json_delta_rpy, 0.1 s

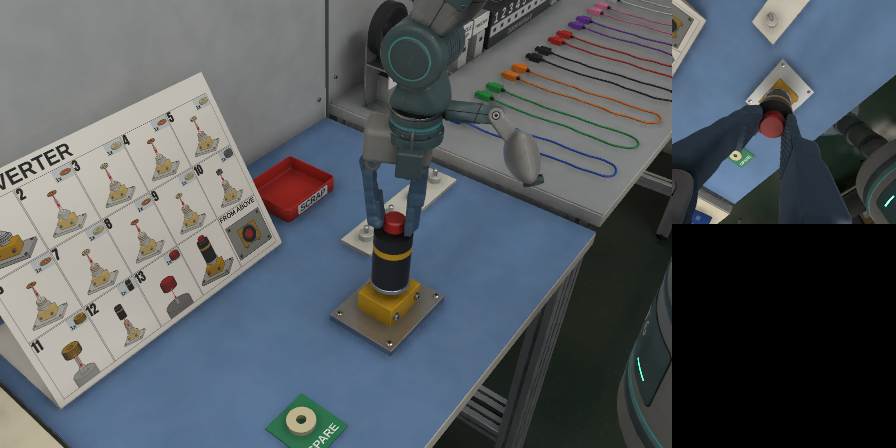R 485 -61 174, 1 1 -100, -99 -15 -1, 28. Base. Camera 334 632 748, 26 -73 -64, -94 -34 1

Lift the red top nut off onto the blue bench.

{"arm": {"position": {"x": 0.9, "y": -2.4, "z": 0.5}, "rotation": {"roll": -0.1, "pitch": -0.2, "yaw": 12.3}, "grip": 0.20}}
